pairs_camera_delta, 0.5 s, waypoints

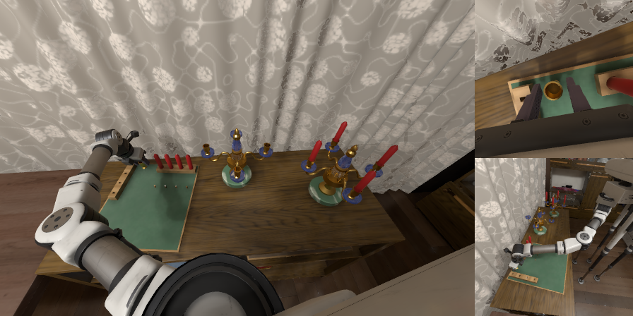R -459 23 831, 2 40 91, 100 2 -4, 42. Base. Camera 1444, 0 -69 -73

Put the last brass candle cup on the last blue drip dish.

position x=+0 y=-4 z=-5 grip=-42
